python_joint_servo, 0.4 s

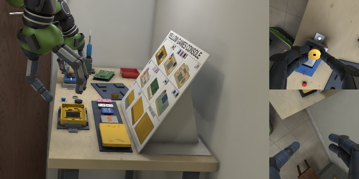R joints -12 -5 105 9 -112 13, 455 -121 189, 44 10 -89, 90 -3 44, 59, tips 0 -38 145, 12 38 147, -12 38 147. L joints 78 2 72 33 -48 125, 213 622 46, -1 -3 -100, 78 63 -2, 21, tips 0 20 146, 12 -17 147, -12 -19 146. Torso joints 832. Base. Camera 761 -966 443, -17 95 -26, 97 20 9
right.servo_j([-0.216, -0.089, 1.837, 0.158, -1.963, 0.234])
right.gripper.move(0.059)
right.move_thumb(0.000, -0.038, 0.145)
right.move_index(0.012, 0.038, 0.147)
right.move_middle(-0.012, 0.038, 0.147)
left.servo_j([1.357, 0.035, 1.262, 0.573, -0.831, 2.179])
left.gripper.move(0.021)
left.move_thumb(0.000, 0.020, 0.146)
left.move_index(0.012, -0.017, 0.147)
left.move_middle(-0.012, -0.019, 0.146)
torso.move(0.832)
base.move(0.000, 0.000, 0.000)

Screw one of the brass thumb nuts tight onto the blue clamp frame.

right.servo_j([-0.217, -0.090, 1.838, 0.158, -1.963, 0.234])
right.move_thumb(0.000, -0.039, 0.145)
right.move_index(0.012, 0.039, 0.146)
right.move_middle(-0.012, 0.039, 0.146)
left.servo_j([1.364, 0.038, 1.257, 0.617, -0.853, 2.081])
left.gripper.move(0.002)
left.move_thumb(0.000, 0.008, 0.141)
left.move_index(0.012, -0.008, 0.143)
left.move_middle(-0.012, -0.011, 0.144)
